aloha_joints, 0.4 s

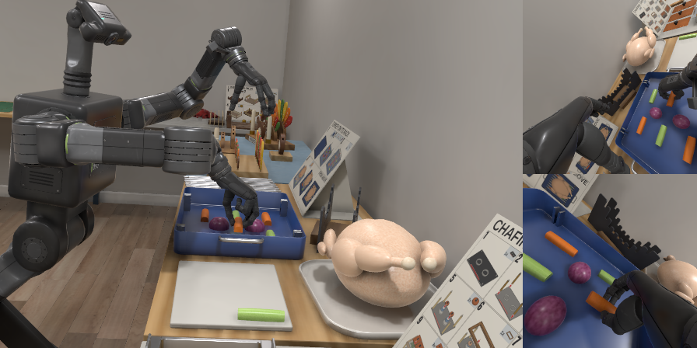R joints 98 12 -98 110 54 -83 94, 438 60 910, 0 0 -100, 99 15 0, 15, tips 15 31 124, 23 61 125, 6 61 125, -10 43 56, -22 42 51. L joints 105 64 -53 107 96 -98 21, 421 292 1183, 0 0 -100, -91 42 0, 96, tips 15 12 123, 21 -106 124, 4 -106 125, -13 -107 122, -28 -104 102. Torso joints 252. Base. Camera 574 -1347 1349, -6 98 -21, 99 8 8
[1.830, 1.120, -0.922, 1.863, 1.673, -1.713, 0.360, 1.00, 0.015, 0.012, 0.123, 0.021, -0.106, 0.124, 0.004, -0.106, 0.125, -0.013, -0.107, 0.122, -0.028, -0.104, 0.102, 1.714, 0.209, -1.711, 1.916, 0.942, -1.445, 1.636, 0.16, 0.015, 0.031, 0.124, 0.023, 0.061, 0.125, 0.006, 0.061, 0.125, -0.010, 0.043, 0.056, -0.022, 0.042, 0.051, 0.252, 0.000, 0.000, 0.000]

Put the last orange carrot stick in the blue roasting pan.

[1.830, 1.121, -0.922, 1.863, 1.673, -1.713, 0.360, 1.00, 0.015, 0.012, 0.123, 0.021, -0.106, 0.124, 0.004, -0.106, 0.125, -0.013, -0.107, 0.122, -0.028, -0.104, 0.102, 1.669, 0.207, -1.747, 1.912, 0.871, -1.420, 1.654, 0.00, 0.015, 0.043, 0.120, 0.022, 0.056, 0.123, 0.005, 0.055, 0.123, -0.010, 0.043, 0.056, -0.021, 0.041, 0.052, 0.252, 0.000, 0.000, 0.000]
